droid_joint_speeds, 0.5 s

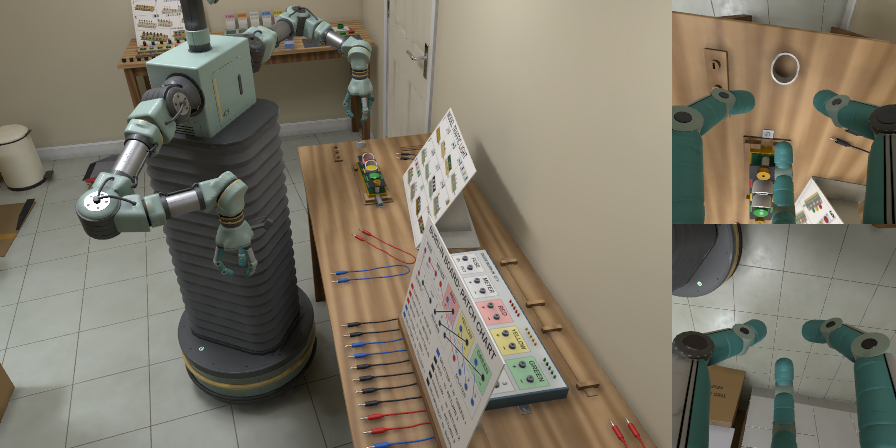R joints 15 74 -30 131 106 -111 157, 302 -383 108, -2 -2 -100, 29 -96 1, 35, tips 0 -25 147, 22 13 147, -22 13 147. L joints 67 95 -85 109 -119 86 57, 307 541 139, 1 -1 -100, 39 92 -1, 56, tips 0 36 146, 31 -18 146, -31 -18 147. Torso joints 433. Base. Camera 974 -1276 1016, -33 74 -58, 93 37 -4

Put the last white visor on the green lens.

[0.00, 0.00, 0.00, 0.00, 0.00, 0.00, 0.00, 0.75, 0.000, 0.000, 0.000, 0.000, 0.000, 0.000, 0.000, 0.000, 0.000, -0.15, -0.04, 0.02, -0.10, 0.14, -0.17, -1.57, 0.61, 0.000, 0.000, 0.000, 0.000, 0.000, 0.000, 0.000, 0.000, 0.000, 0.000, 0.000, 0.000, 0.000]
